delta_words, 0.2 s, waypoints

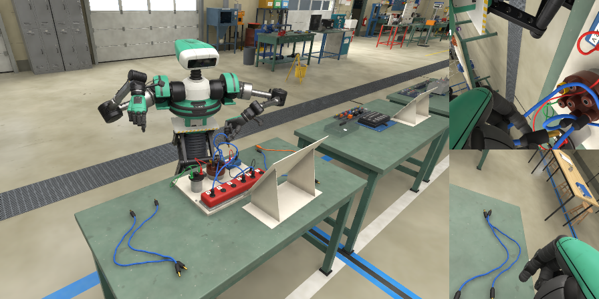R -334 527 1135, 2 100 -2, 16 -2 -99, 16, tips 15 25 124, 16 68 125, 6 44 74, -10 40 66, -21 39 60. L 43 673 1337, -39 58 -72, 73 -27 -62, 2, tips 17 -36 124, 18 -61 125, 7 -45 63, -10 -43 56, -22 -42 50. Base. Camera 917, 2 48 88, 100 -4 0

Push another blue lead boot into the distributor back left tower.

R right 0 close 1t500500500i500500500m500500500r500500500l500500500 L left 12 down 36 near 6 tipaway 6 ccw 3 tipleft 8 close 2t505480492i501520493m500500500r500500500l500500500
